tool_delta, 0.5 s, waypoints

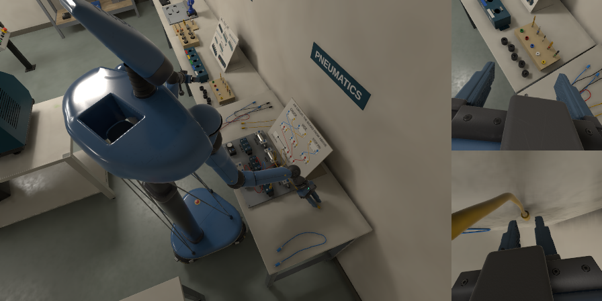R 366 1302 526, 55 64 -53, 70 0 72, 26. L -325 997 1266, 26 64 72, 94 0 -33, 94. Base. Camera 2134, -8 82 57, 100 10 0

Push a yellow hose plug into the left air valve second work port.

R504500519500500500496 L500500500 B500500500
